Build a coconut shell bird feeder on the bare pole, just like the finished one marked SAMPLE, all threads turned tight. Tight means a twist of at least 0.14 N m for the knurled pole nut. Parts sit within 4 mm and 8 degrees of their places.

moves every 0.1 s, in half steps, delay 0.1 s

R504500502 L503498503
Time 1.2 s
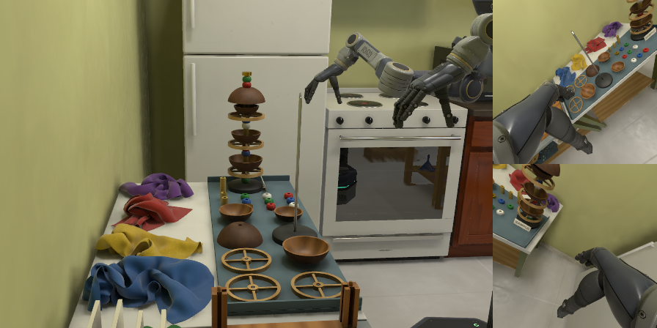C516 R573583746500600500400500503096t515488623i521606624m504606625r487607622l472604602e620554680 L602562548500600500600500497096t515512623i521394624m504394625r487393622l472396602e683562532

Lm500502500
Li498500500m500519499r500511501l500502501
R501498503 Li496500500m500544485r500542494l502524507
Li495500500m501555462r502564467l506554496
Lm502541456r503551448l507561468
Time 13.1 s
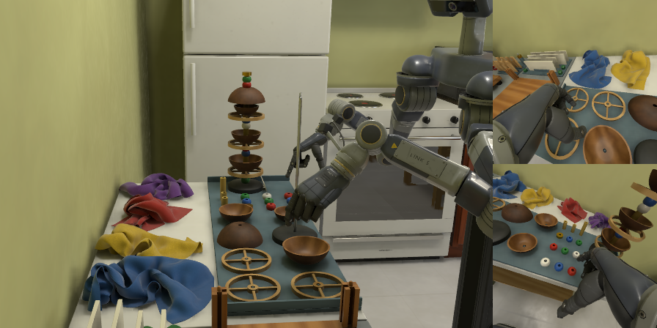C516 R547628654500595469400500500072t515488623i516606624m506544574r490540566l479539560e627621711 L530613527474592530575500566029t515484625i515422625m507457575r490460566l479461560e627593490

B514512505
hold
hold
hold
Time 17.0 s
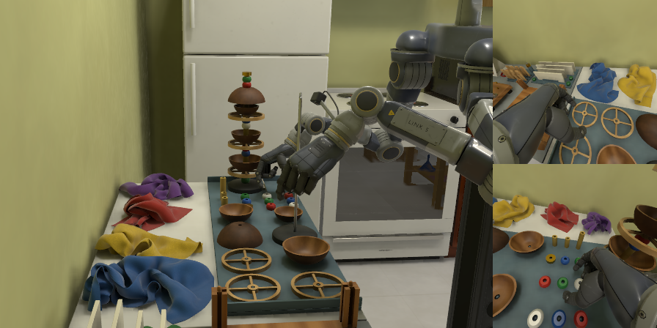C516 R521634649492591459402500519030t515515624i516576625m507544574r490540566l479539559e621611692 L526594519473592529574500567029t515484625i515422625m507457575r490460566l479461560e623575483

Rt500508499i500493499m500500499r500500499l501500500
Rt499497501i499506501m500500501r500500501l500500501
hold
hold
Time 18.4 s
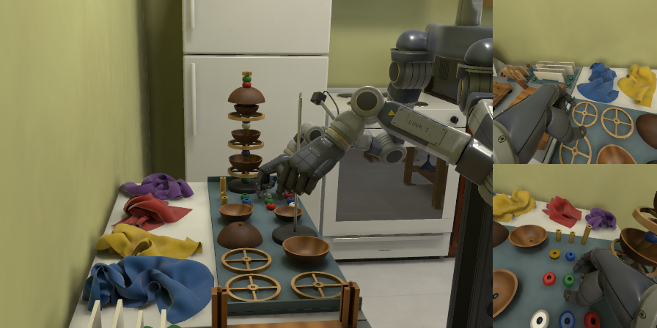C516 R520642645492591458402500520027t515517624i515576625m506544575r490540567l478539560e623613687 L526594519474592529574500567029t515484625i515422625m507457575r490460566l479461560e623575483

hold
hold
Rt500505500i500496500
Rt500506500
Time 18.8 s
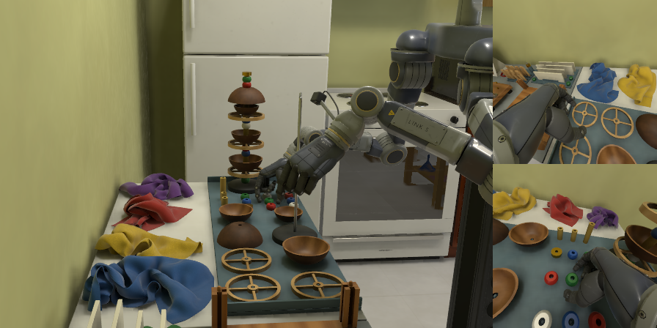C516 R520644644492591459402500520027t515518624i515576625m506544575r490540567l478539560e623613687 L526594519473592529574500567029t515484625i515422625m507457575r490460566l479461560e623575483

Ri500496500
Rt500505500i500496500
Rt500504500i500496500
Rt500504500i500496500
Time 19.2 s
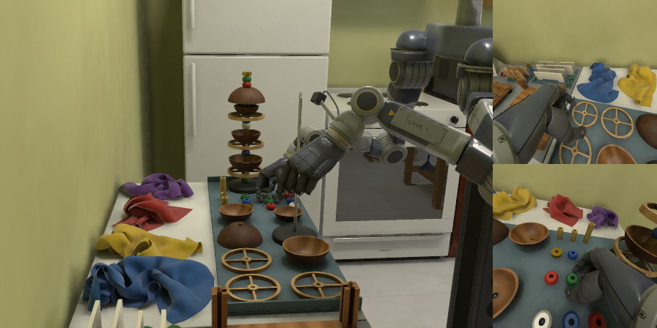C516 R520644644492591459402500520018t515524624i515570625m506544575r490540567l478539560e623613687 L526594519474592529574500567029t515484625i515422625m507457575r490460566l479461560e623575483

Rt500504500i500496500
Rt500504500i500496500
Rt500504500i500495500
Rt500503499i500497499m500500499r500500499
Rt501509498i501492498m500500497r500500497l501500498
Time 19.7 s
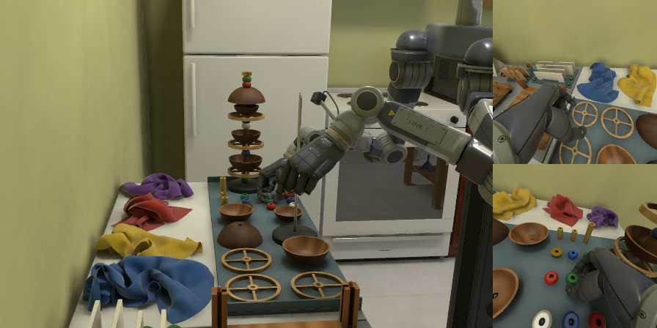C516 R520644644492591459402500520013t515528625i515567626m506544575r490540567l478539560e623613687 L526594519473592529574500567029t515484625i515422625m507457575r490460566l479461560e623575483

Rt501514496i502487496
Rt501514496m500500497r500500497l501500497
Rt501514496i502486496m500500497r500500497l501500497
Rm500500497r500500497
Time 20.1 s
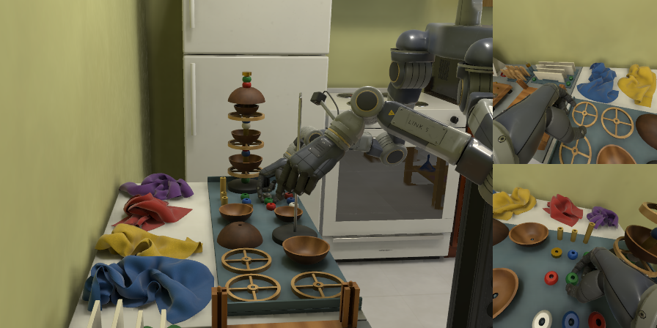C516 R520644644492591459402500520011t515529624i516566625m506544572r490540564l479539558e623613687 L526594519474592529574500567029t515484625i515422625m507457575r490460566l479461560e623575483

Rm500500497r500500497l500500498
Rm500500497r500500497l500500498
R502496501
R502486501m500500497r500501497l500501498
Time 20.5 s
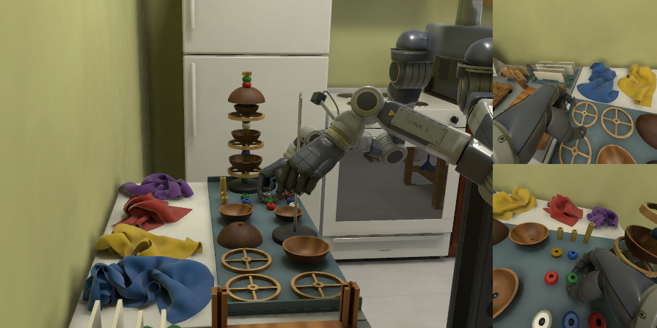C516 R520644644492591459402500520011t515530624i516566625m507544567r490540560l479539554e623613687 L526594519473592529574500567029t515484625i515422625m507457575r490460566l479461560e623575483

R502472501
R503450497m500500497l500501498
R503428488500496500500
R505414474500492500500m500501498r499501499l500501499e450478535
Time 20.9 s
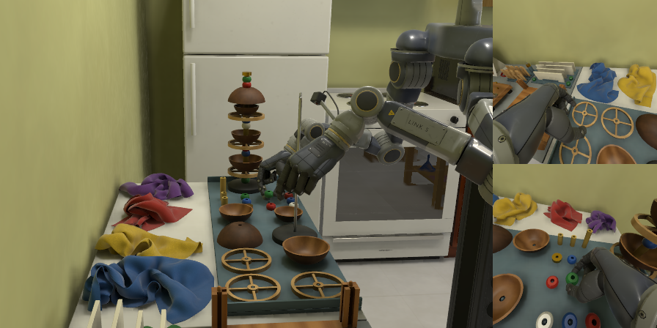C516 R520636643492591458402500519011t515530624i516566625m507544564r491541557l479540552e621613688 L526594519473592529574500567029t515484625i515422625m507457575r490460566l479461560e623575483

R506408461500488500500e436470537
R507408450500484500500e425466532
R507410444500482500500r500502499e418460527
R510412443500482500500e415456519
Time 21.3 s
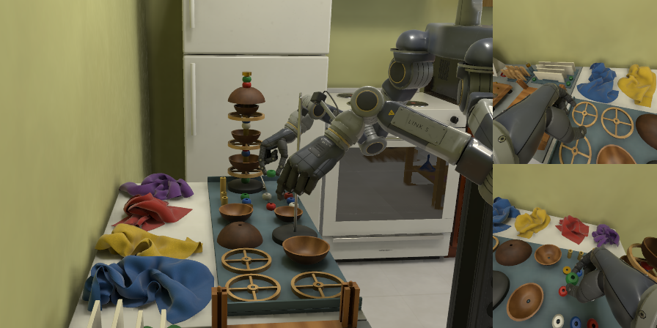C516 R521616634496591458400500509011t515530624i516566625m507545563r490542557l478541551e608607695 L526594519473592529574500567029t515484625i515422625m507457575r490460566l479461560e623575483

R511412441499484502500e413452510
R511412441498484499500e411448502
R511412441498484499500e413442494
R512412444500484500500e416438487
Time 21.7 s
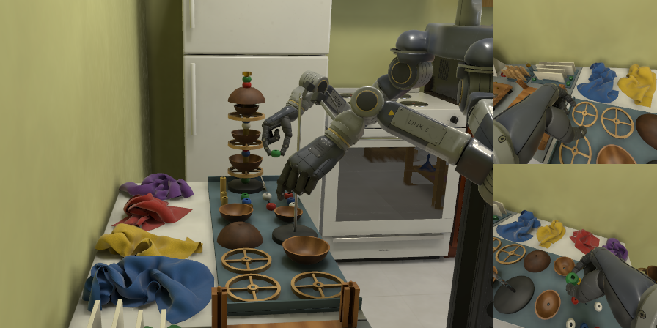C516 R523597621501591458400500497011t515530624i516566625m507545563r490543556l478541551e589596698 L526594519473592529574500567029t515484625i515422625m507457575r490460566l479461560e623575483

R513412445500486500500e419436480
R514412443498486499500e423434472
R514412443498486499500e428432466
R516412444499486502500e435430458
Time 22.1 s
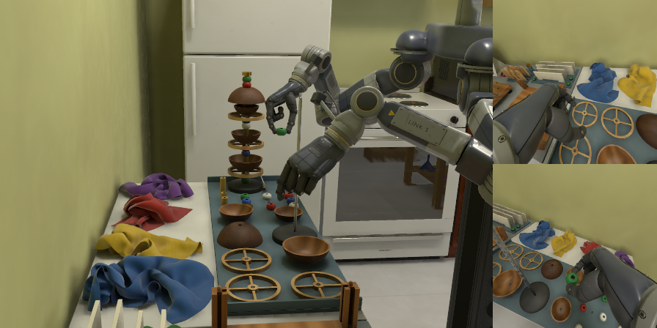C516 R526578608506591458401500486011t515530624i516566625m507545563r490543556l478541551e571582694 L526594519473592529574500567029t515484625i515422625m507457575r490460566l479461560e623575483

R516412444499486502500e442426453
R516412444500486500500
R518414445500486500500
R516420448498488499500
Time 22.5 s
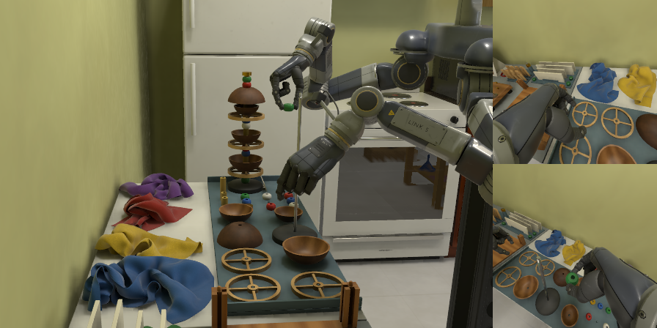C516 R529559596510591460403500476011t515530624i516566625m507545563r490543556l478541551e558566684 L526594519473592529574500567029t515484625i515422625m507457575r490460566l479461560e623575483

R516430454498490499500
R512448468500492500500
R508468482499494502500
R505486493
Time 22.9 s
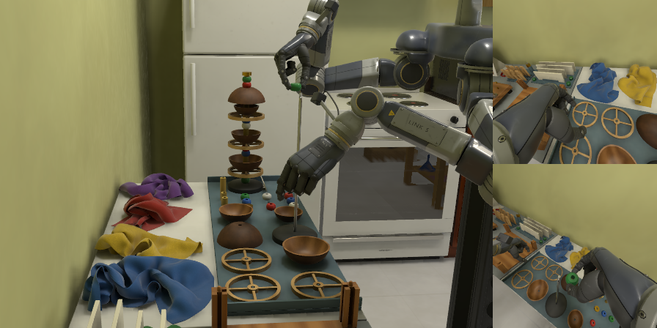C516 R532546586513591460405500469011t515530624i516566625m507545563r490543556l478541551e552554673 L526594518473592529574500567029t515484625i515422625m507457575r490460566l479461560e623575483

hold
Rt502514496l500501500
hold
hold
hold
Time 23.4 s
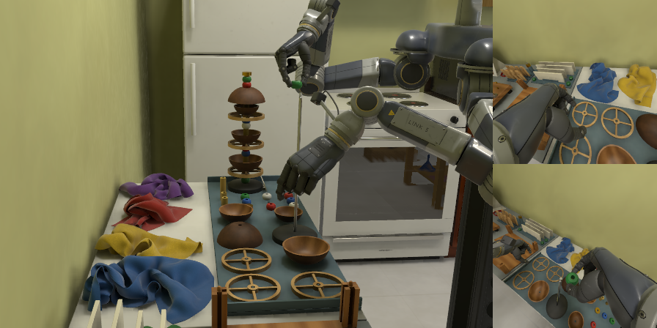C516 R532545586513591460405500468011t515530624i516566625m507545563r490543556l478542551e551553672 L526594519473592529574500567029t515484625i515422625m507457575r490460566l479461560e623575483

hold
R505498493e499492497
R509498484
R512500479
R512502479
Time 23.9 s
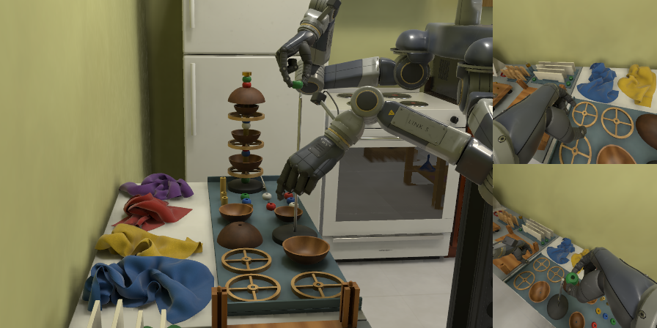C516 R533545584513591460405500468011t515530624i516566625m507545563r490543556l478542551e551552671 L526594519473592529574500567029t515484625i515422625m507457575r490460566l479461560e623574483

R509502484
R508502492
R504506500
R503508503
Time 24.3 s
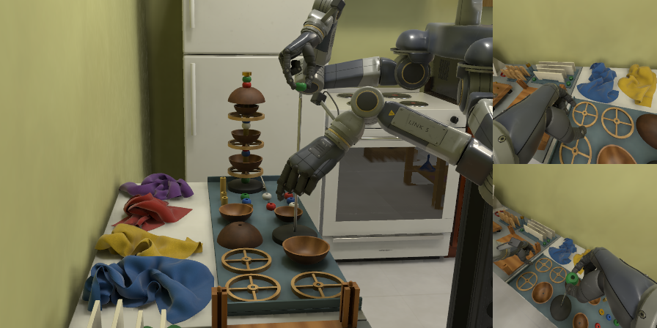C516 R534545580513591460405500468011t515530624i516566625m507545563r490543556l478542551e550551668 L526594518474592529574500567029t515484625i515422625m507457575r490460566l479461560e623574483

R501508503
R501508503
hold
hold
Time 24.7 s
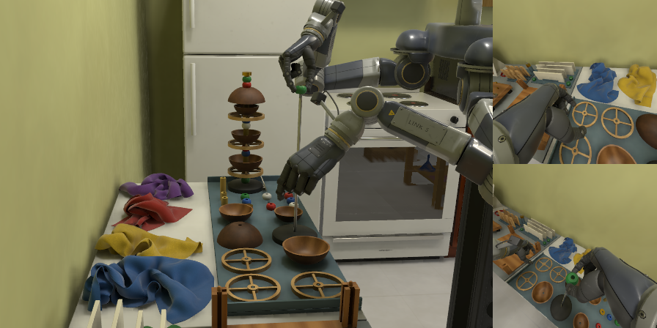C516 R534548580513591460405500468011t515530624i516566625m507545563r490543556l478542551e551553669 L526594519473592529574500567029t515484625i515422625m507457575r490460566l479461560e623574483

hold
hold
Rt503513496
R503498503
hold
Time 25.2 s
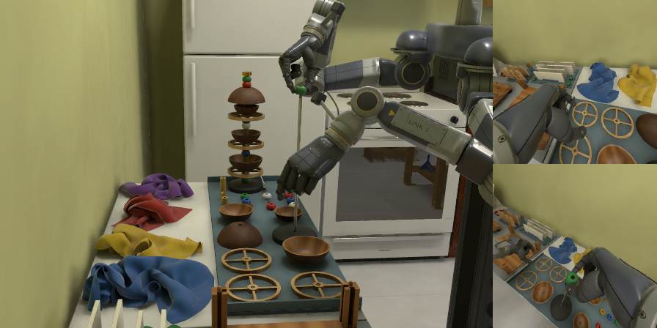C516 R534548580513591460405500468011t516530624i516566625m507545563r490543556l478542551e551553669 L526594519473592529574500567029t515484625i515422625m507457575r490460566l479461560e623574483

hold
R503510503
R504526502
R503548503
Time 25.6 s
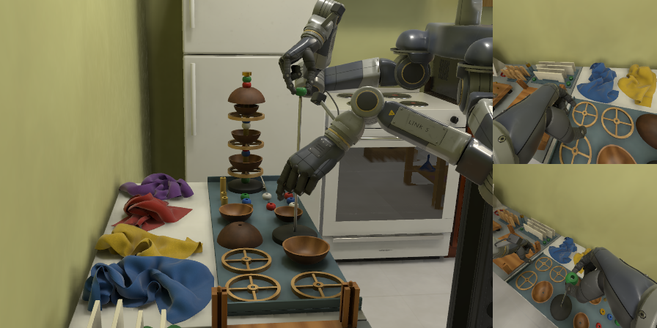C516 R535549580513591460405500468011t517530624i516566625m507545563r490543556l478542551e551554669 L526594519473592529574500567029t515484625i515422625m507457575r490460566l479461560e623574483

R503570503e513548521
R503588503e519562521
R503598503e525568522
R504602502t500513497i501485496e530568522
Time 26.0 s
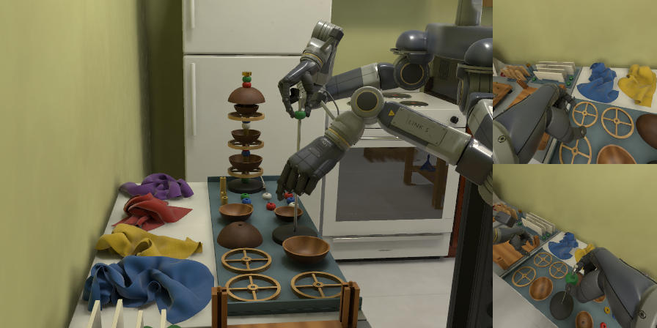C516 R535566580513591460405500468011t517530624i516566625m507545563r490543556l478542551e553564673 L526594519474592529574500567029t515484625i515422625m507457575r490460566l479461560e623575483

R503602503e534568522
R503602503e538566519
R501602503e540564518
R503600503e544560515
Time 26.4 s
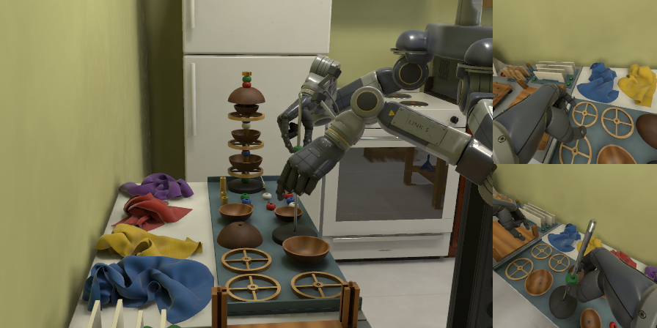C516 R535588580513591460405500468011t516529624i515566625m507545563r490543556l478542551e561579678 L526594519473592529574500567029t515484625i515422625m507457575r490460566l479461560e623575483

R503600503e546556514
R504602502e548554510
R501602503e547550508
R501602503e548546506
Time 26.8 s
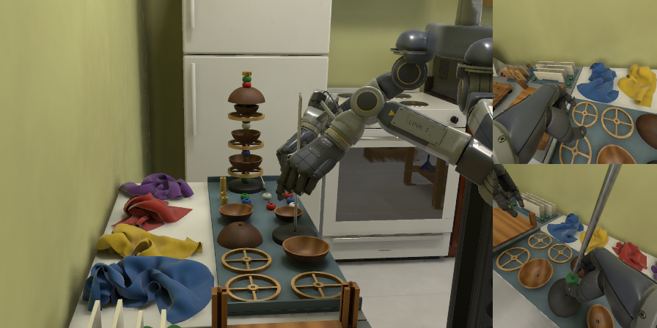C516 R535611580513591460405500468011t516529625i515566625m507545563r490543556l478542551e571592681 L526594519474592529574500567029t515484625i515422625m507457575r490460566l479461560e623575483

R503600503e547540503
R503592503e541534501
R503580503e533526499
R503558503
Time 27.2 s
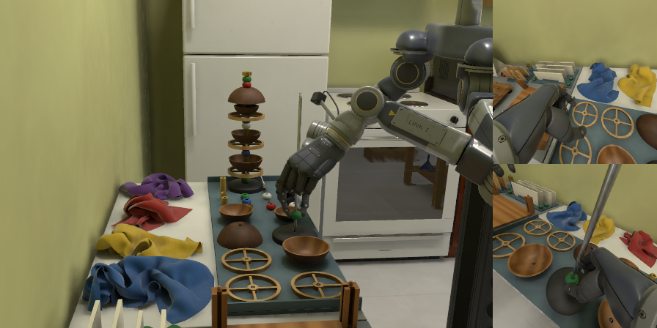C516 R535632580513591460405500468011t516529624i515566625m507545563r490543556l478542551e581601682 L526594519474592529574500567029t515484625i515422625m507457575r490460566l479461560e623575483

R503536503t500510497i502489497
R503516503t500503499i501496499
Rt500499500i500501500
R501498503t500497500i500501500
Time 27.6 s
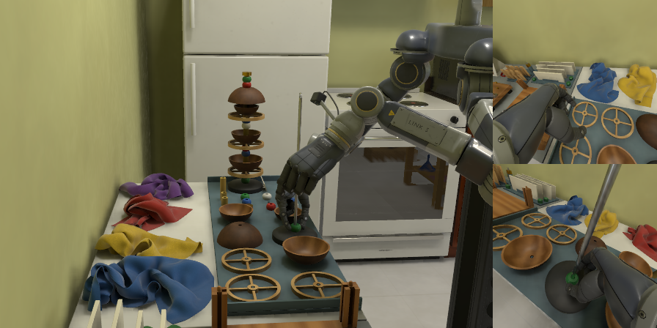C516 R535639580513591460405499468012t516529624i515567626m507545563r490543556l478542551e585604682 L526594519474592529574500567029t515484625i515422625m507457575r490460566l479461560e623575483

Rt500496500i500502500
Rt500495500i500503500
Rt500493500i500507500m500499505r500498503l501498503
Ri500504500m500499506r500499503l500499503
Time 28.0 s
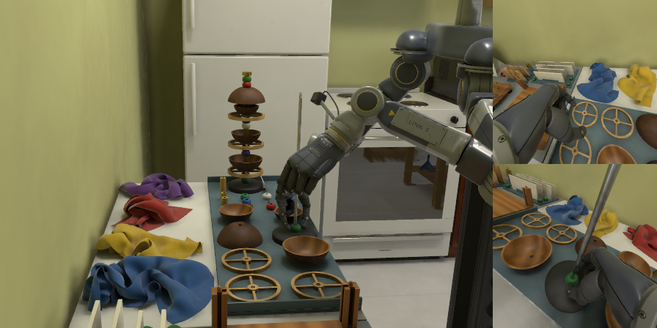C516 R535639580513591460405500468018t516525624i515571626m507545563r490543556l478542551e585604682 L526594519473592529574500567029t515484625i515422625m507457575r490460566l479461560e623575483

Rm500500506r500498506l500499504
Rm500500506r500499503l500499502
Rt499499500m500500505l501498504
Rm500499504r500500502
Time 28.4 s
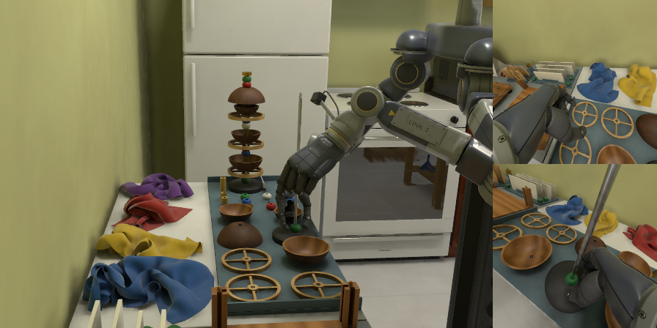C516 R535639580513591460405500468024t516520624i515574626m507544571r490541561l478540555e585604682 L526594519473592529574500567029t515484625i515422625m507457575r490460566l479461560e623575483

Rl501499504
Rr500500502l500500502
Rr500500502
R501498503r500500502
R499488506
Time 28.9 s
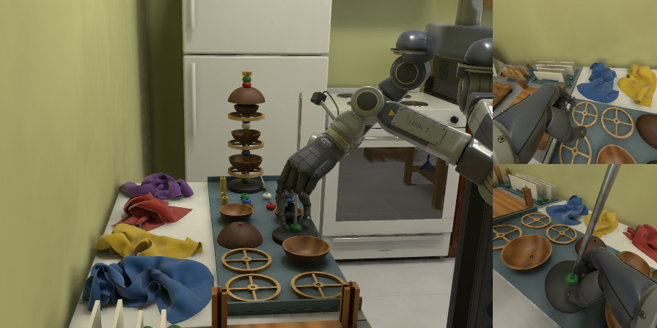C516 R535639580513591460405500468024t515520624i515574626m507543574r490541564l478539559e585604682 L526594519473592529574500567029t515484625i515422625m507457575r490460566l479461560e623575483

R499476513t500498500i500502500r500499501
R496464520
R495458531500498500500t500498500
R495468555501496498500
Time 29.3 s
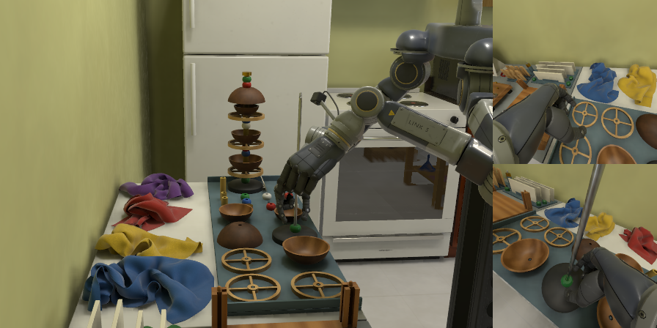C516 R534633583513591460405500468026t515518624i515576626m507543574r490540566l478539559e584602683 L526594519473592529574500567029t515484625i515422625m507457575r490460566l479461560e623575483

R498482580501492498500e521478562
R498494598501490498500e535474574
R501500606499490497500e546474573
R503502606499490497500
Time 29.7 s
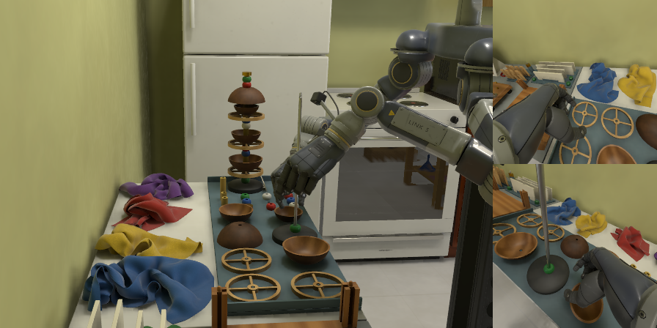C516 R533630601516591461407501463027t515518624i515576626m507543574r490540566l478539559e589598695 L526594519473592529574500567029t515484625i515422625m507457575r490460566l479461560e623575483

R504502605500490500500
R507502604502490501500
R507502604502490501500
R508506595500492500500e548474539
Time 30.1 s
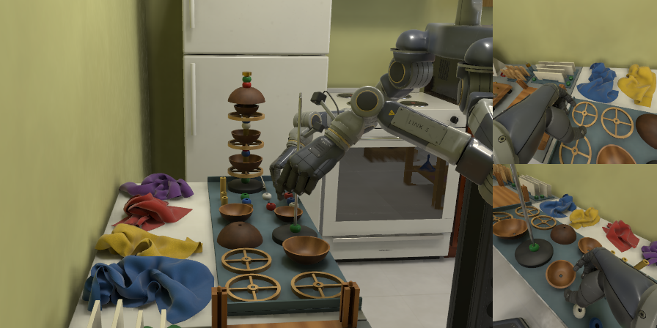C516 R534630624519591462410500456027t515518624i515576626m507543574r490540566l478539559e602593709 L526594519473592529574500567029t515484625i515422625m507457575r490460566l479461560e623575483

R508510580500494500500
R509514550500494500500
R507516523
R506510507
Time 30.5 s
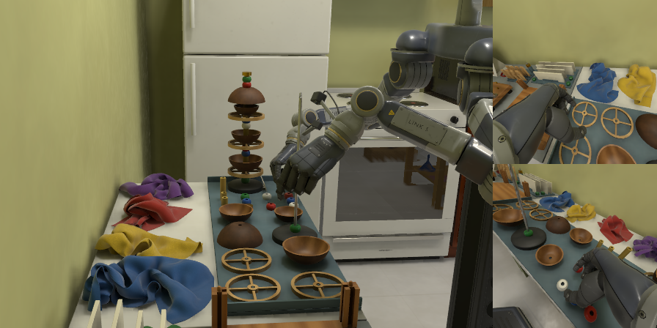C516 R535633638520591463412500453027t515518624i515576626m507543574r490540566l478539559e612590715 L526594519473592529574500567029t515484625i515422625m507457575r490460566l479461560e623575483

hold
hold
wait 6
R501500498
hold
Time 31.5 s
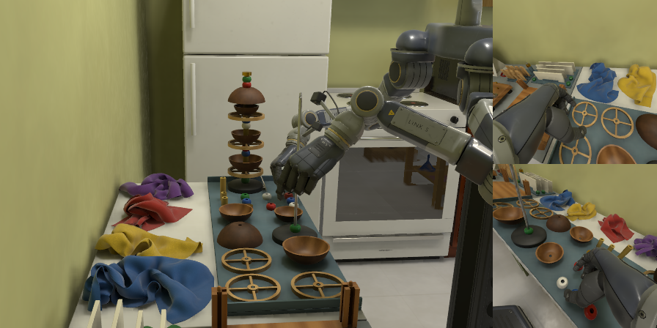C516 R536634639520591463412500452027t515518624i515576626m507543574r490540566l478539559e612590715 L526594519474592529574500567029t515484625i515422625m507457575r490460566l479461560e623575483

hold
hold
R504510495
R507522490
R509532484
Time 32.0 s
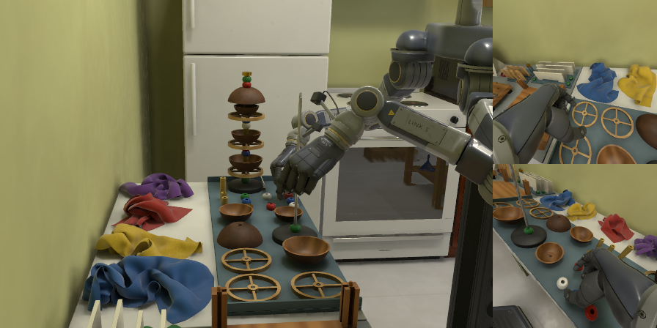C516 R536635638520591463412500452027t515518624i515576626m507543574r490540566l478539559e612591714 L526594519473592529574500567029t515484625i515422625m507457575r490460566l479461560e623575483

R510538483
R511534485
R509524491
R507514494
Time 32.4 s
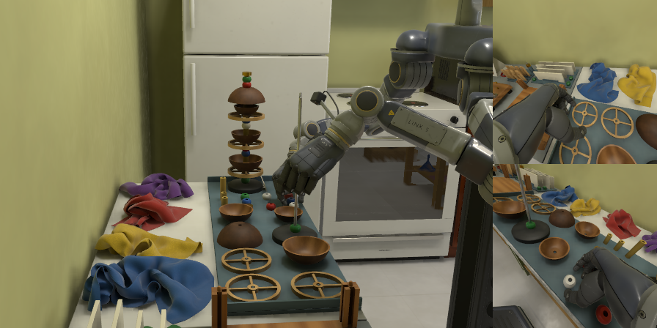C516 R537642635520591463412500452027t515518624i515576626m507543574r490540566l478539559e613594712 L526594519474592529574500567029t515484625i515422625m507457575r490460566l479461560e623575483

R503504499
hold
Rt500505500i500495500
Ri500494500
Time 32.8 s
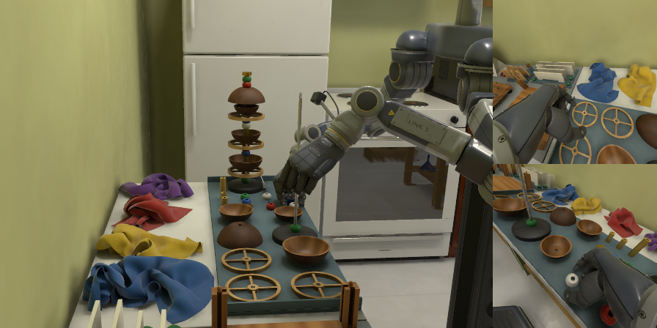C516 R538644634520591463412500452027t515518624i515576626m507543574r490540566l478539559e614595711 L526594519473592529574500567029t515484625i515422625m507457575r490460566l479461560e623575483

Rt500505500i500494500
Rt500504500i500493500
Rt500504500i500493500
Rt500504500i500493500
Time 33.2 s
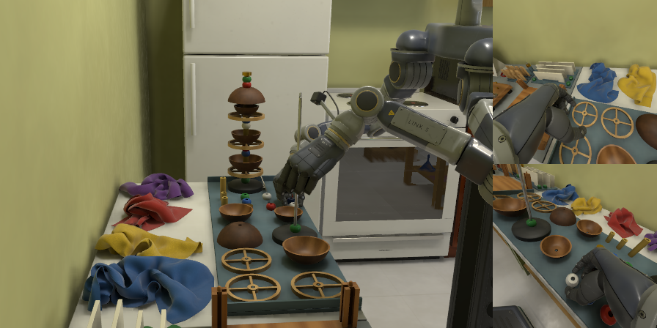C516 R538644634520591463412500452017t515524624i515568626m507543574r490540566l478539559e614595711 L526594519473592529574500567029t515484625i515422625m507457575r490460566l479461560e623575483

Rt500504500i500493500
Rt500501500i500497499
Rt500506498i501492497m500500499l501500499
Rt501512497i502488496m500500497r500500497l501500497
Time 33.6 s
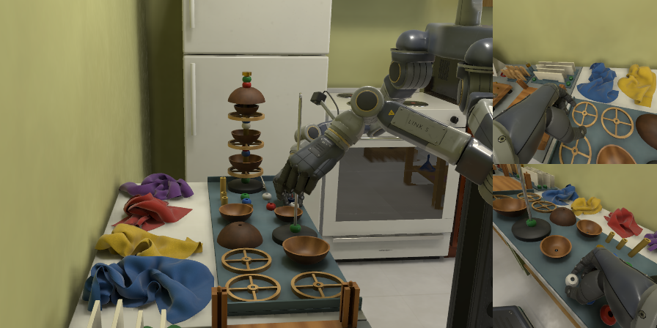C516 R538644634520591463412500452014t515525625i515564626m507543574r490540566l478539559e614595711 L526594519473592529574500567029t515484625i515422625m507457575r490460566l479461560e623575483

Rt501516496i502486496
Rm500500497r500500497
Rm500500497r500500497l501501497
Rt502515496i503486495m500500497
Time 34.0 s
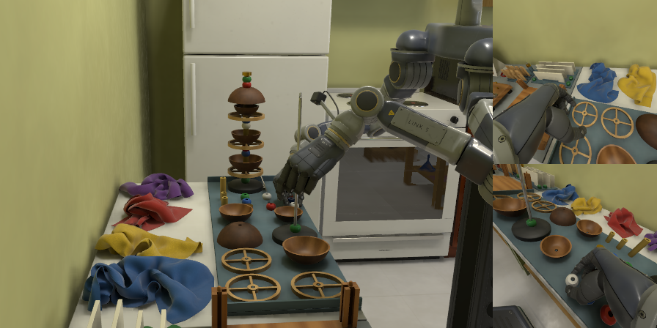C516 R538644634520591463412500452012t515526624i515563626m507543570r490540562l479539556e614595711 L526594519474592529574500567029t515484625i515422625m507457575r490460566l479461560e623575483

Rm500500497r500500497
R502496501m500500497r500500497l500500498
R502486501
R502470501m500500497r500501498l500500498e491486509
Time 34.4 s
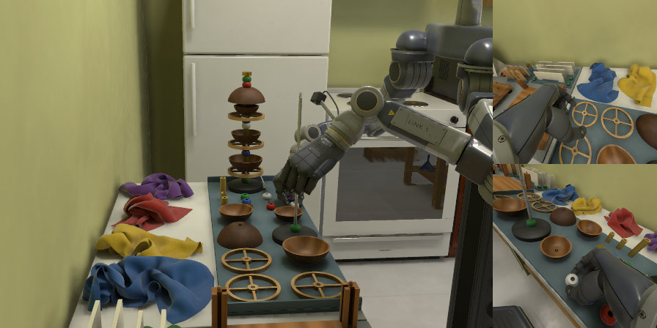C516 R538644634520591463412500452012t515527624i517563625m507543567r490540559l479540553e614595711 L526594519474592529574500567029t515484625i515422625m507457575r490460566l479461560e623575483

R500444496e483478514
R499422487e471474516
R496408474500498500500m500501498r499501499l500501499e455472513
R491400461e440468506
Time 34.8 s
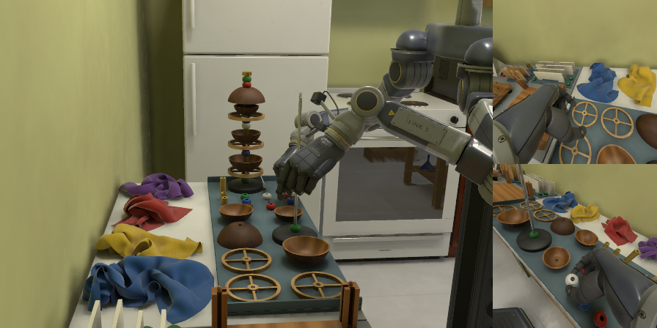C516 R538630632520591463412500452012t515527624i517563625m507543564r491541558l479540552e611591714 L526594519473592529574500567029t515484625i515422625m507457575r490460566l479461560e623575483

R489400451498498499500e428462501
R490404448t502514496m500501500r500501499l500501500e421458496
R491404446500498500500e418456488
R492402444e418450483
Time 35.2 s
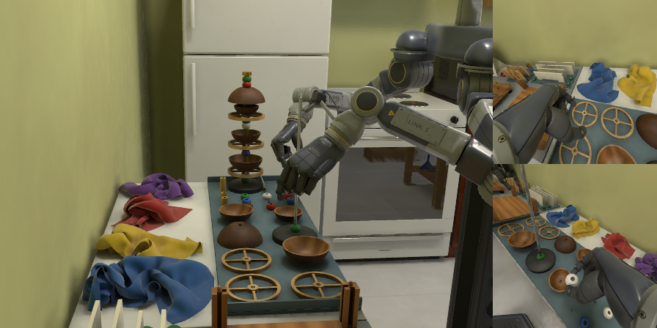C516 R535609621521591463413500451012t515527624i517563625m507545563r490542556l478541551e596583714 L526594519474592529574500567029t515484625i515422625m507457575r490460566l479461560e623575483

R493402447e420444478
R495402447e424442473
R495402447e429438468
R495404447e432434461
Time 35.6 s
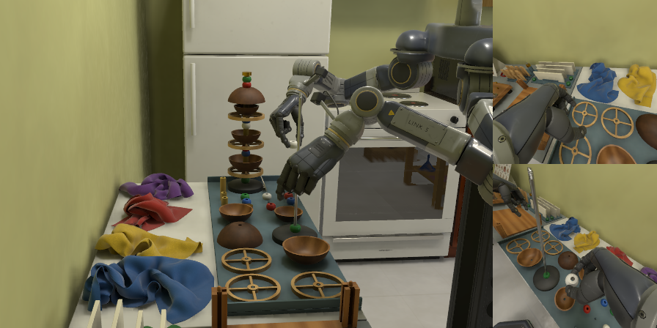C516 R533587609521591464413500451013t515526624i517563625m507545563r490542556l478542551e578571710 L526594519474592529574500567029t515484625i515422625m507457575r490460566l479461560e623575483

R497404448e438428457
R497402446e444428453
R497402446t503515497i501486496r500501499e451430448
R499404447499502502500e458430446
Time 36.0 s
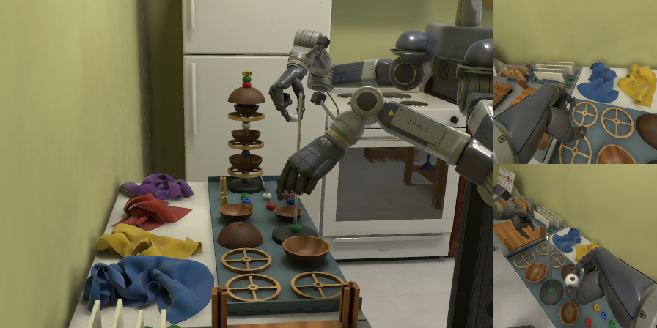C516 R532566598521591464413500451013t515526624i517563625m507545563r490542556l478542551e565555700 L526594519473592529574500567029t515484625i515422625m507457575r490460566l479461560e623575483

R499410452e467432446
R502420457498502499500e475442452
R500440470
R499464482
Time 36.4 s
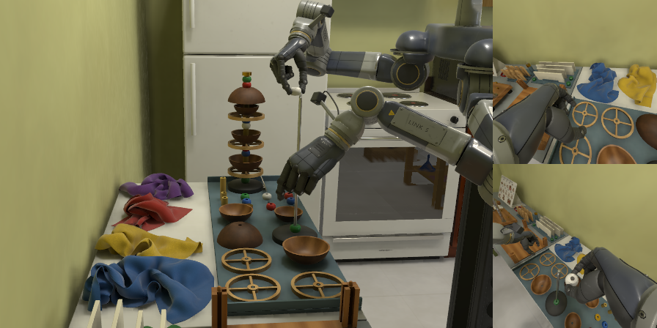C516 R531548587521591463412500452012t517527624i515563626m507545563r490543556l478542551e557540689 L526594519473592529574500567029t515484625i515422625m507457575r490460566l479461560e623575483

R501484494t500514496i502485495
hold
hold
hold
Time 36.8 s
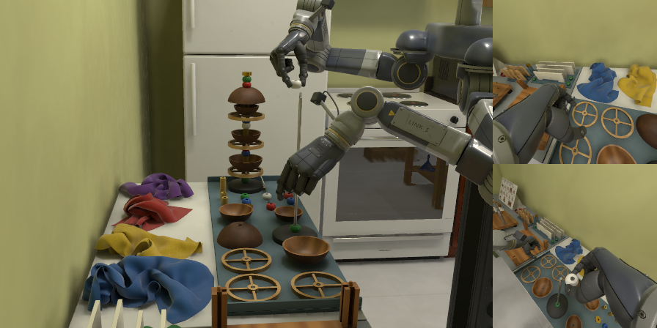C516 R531545585521590463412500452012t517527624i515563626m507545563r490543556l478542551e556537686 L526594519474592529574500567029t515484625i515422625m507457575r490460566l479461560e623575483

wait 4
R503498503
hold
R503498503
hold
hold
R507500494t499514496
R512500483
